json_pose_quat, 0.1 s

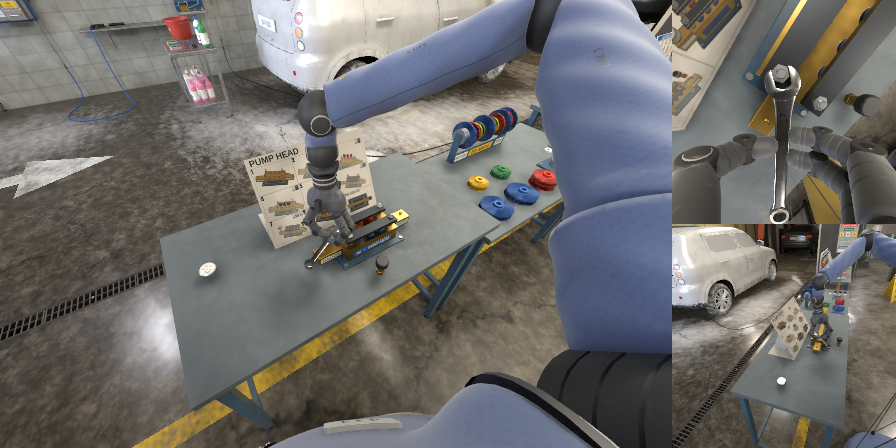R 616 -134 113, -20 0 -98, -66 -74 13, 10, tips 0 -18 159, 15 14 161, -15 14 161. Base. Head -15 46. Camera 135 -26 696, 67 -18 -72, -26 -97 0
{"arm": {"position": [0.616, -0.134, 0.113], "rotation": [0.036, 0.929, -0.357, -0.092], "gripper": 0.010, "thumb": [0.000, -0.018, 0.159], "index": [0.015, 0.014, 0.161], "middle": [-0.015, 0.014, 0.161]}, "base": [0.000, 0.000, 0.000], "head": [-0.261, 0.805]}

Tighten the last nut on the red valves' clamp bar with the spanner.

{"arm": {"position": [0.621, -0.136, 0.114], "gripper": 0.000, "thumb": [0.000, -0.005, 0.151], "index": [0.015, 0.002, 0.154], "middle": [-0.015, 0.001, 0.153]}}
